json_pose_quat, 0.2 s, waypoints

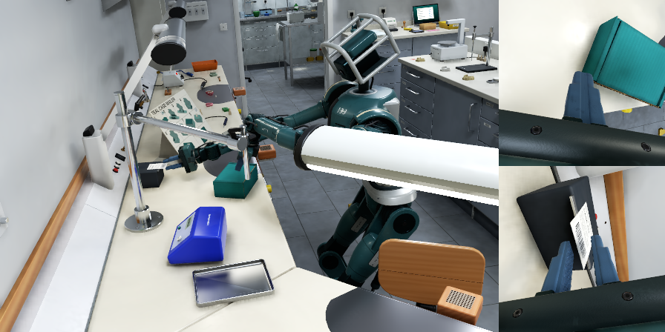R 827 -206 955, 98 -6 -21, 21 -1 98, 23. L 512 87 1036, 37 -29 -88, -16 -96 24, 0. Base. Camera 468 1697 1715, 0 -92 -39, -100 3 -8
{"right": {"position": [0.827, -0.206, 0.955], "rotation": [0.458, 0.566, 0.535, 0.429], "gripper": 0.023}, "left": {"position": [0.512, 0.087, 1.036], "rotation": [0.137, 0.969, -0.054, 0.198], "gripper": 0.000}, "base": [0.000, 0.000, 0.000]}

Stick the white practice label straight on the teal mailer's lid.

{"right": {"gripper": 0.000}, "left": {"position": [0.519, 0.069, 1.033], "rotation": [0.153, 0.966, -0.114, 0.172]}}
